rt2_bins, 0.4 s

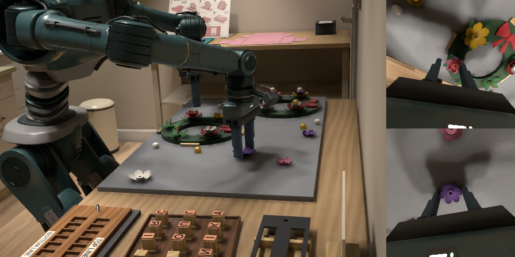R 502 -108 29, 1 0 -100, -28 -96 -1, 54. L 321 163 78, 0 0 -100, 29 -96 0, 44. Base. Camera 702 -1291 453, -25 92 -29, 97 24 -7

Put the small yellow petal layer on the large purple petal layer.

0 125 130 148 128 128 132 131 167 189 121 129 128 123 153 128 128 128
